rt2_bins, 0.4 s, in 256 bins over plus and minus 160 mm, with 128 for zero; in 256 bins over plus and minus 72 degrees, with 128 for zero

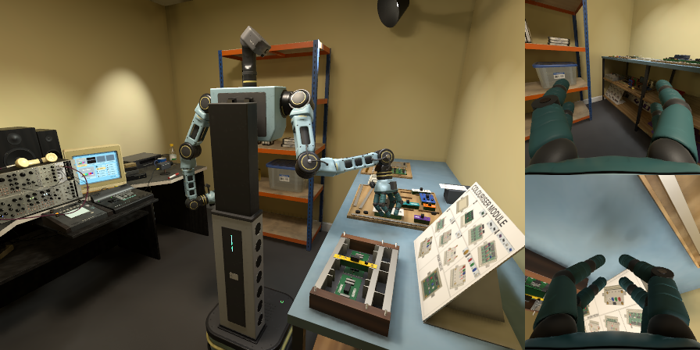R 39 -618 948, -25 -21 -95, 68 -74 -1, 17, tips 18 -17 131, 19 16 131, -19 17 131, -19 -17 131. L 205 260 847, 83 -54 10, -55 -84 4, 112, tips 19 66 131, 19 -66 131, -19 -66 131, -19 66 131. Base. Camera -1056 -601 1401, 86 43 -28, 44 -90 -2

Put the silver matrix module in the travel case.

0 215 121 122 130 125 178 215 128 128 128 128 128 128 128 128 128 128 128 128 128 128 128 128 128 128 0 128 128 128 128 128 128 128 128 128 128 128 128 128 128 128
